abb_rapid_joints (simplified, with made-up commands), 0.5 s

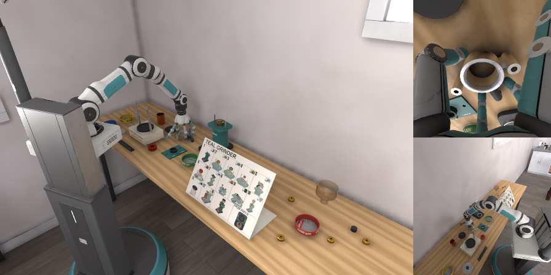R joints 17 63 77 0 40 88, 658 -186 32, 0 0 -100, -26 -97 0, 83, tips 0 -50 147, 111 -36 131, 29 40 147, -29 40 147, -113 -37 129. Torso joints 773. Base. Camera -813 -1011 983, 79 35 -51, 39 -92 -4
MoveAbsJ [17.3,62.6,77.1,-0.2,39.9,87.9], v10, fine, tool0;
g_MoveTo 83.4;
Set_thumb [0.0,-49.7,146.7];
Set_index [111.4,-35.9,130.6];
Set_middle [29.3,40.1,146.5];
Set_ring [-29.4,40.1,146.6];
Set_little [-112.8,-36.8,129.1];
Set_torso [772.8];
Set_base [0.0,0.0,0.0];

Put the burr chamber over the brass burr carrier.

MoveAbsJ [17.3,62.5,77.3,-0.2,39.8,87.9], v10, fine, tool0;
g_MoveTo 67.8;
Set_thumb [0.0,-42.0,146.7];
Set_index [112.4,-36.9,128.6];
Set_middle [25.3,34.5,146.5];
Set_ring [-25.4,34.6,146.6];
Set_little [-112.2,-36.2,129.2];
